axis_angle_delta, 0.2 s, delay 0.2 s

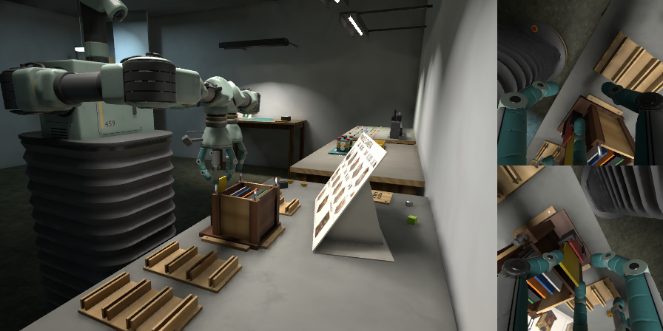R 379 84 152, -2 1 -100, -51 86 1, 48, tips 0 -35 146, 22 12 144, -31 18 147. L 335 231 147, -1 0 -100, 49 87 0, 68, tips 0 42 146, 36 -21 147, -36 -21 147. Base. Camera 855 -673 387, -43 88 -22, 90 44 1

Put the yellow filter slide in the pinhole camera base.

right position: 0.0 -0.1 -0.9; rotation: -0.94 0.35 0.03 0.6; gripper: 3.2; thumb: 0.0 0.6 -0.1; index: 0.0 0.0 0.0; middle: 0.8 -1.0 -0.3
left gripper: 6.8; thumb: 0.0 0.1 0.0; index: -0.1 0.0 0.0; middle: 0.0 0.0 0.0
base: 0.0 0.0 0.0
